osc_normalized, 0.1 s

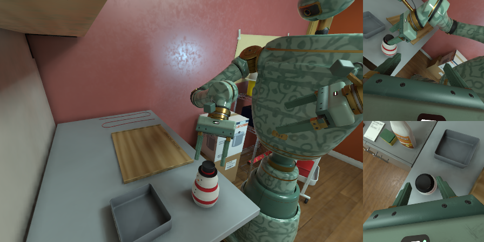R 528 -45 154, 49 30 -82, 52 -86 0, 64. L 372 68 295, 7 -83 -56, -92 -27 29, 110. Base. Camera 845 205 449, -58 -71 -41, -78 62 3

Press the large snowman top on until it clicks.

[-0.064, -0.038, 0.047, 0.000, 0.000, 0.000, -0.17, 0.000, 0.000, 0.000, 0.000, 0.000, 0.000, -1.00, 0.000, 0.000, 0.000]
